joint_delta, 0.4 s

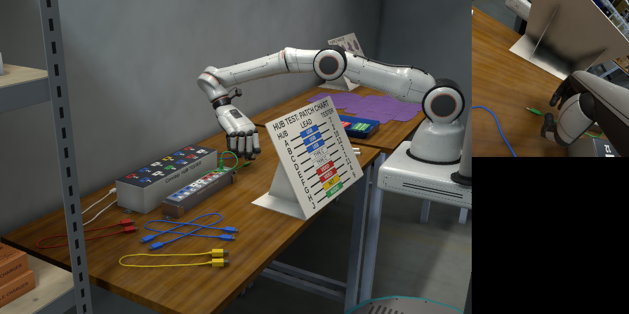R joints -13 68 40 -30 133 160, 651 186 912, -1 0 -100, -96 29 1, 8, tips 24 45 154, 25 88 156, 9 62 106, -14 57 94, -30 55 85. Torso joints 577. Base. Camera -183 1638 1560, 48 -80 -36, -86 -51 1

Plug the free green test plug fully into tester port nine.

R507544463435545403500t500500500i500500500m500500500r500500499l501500500
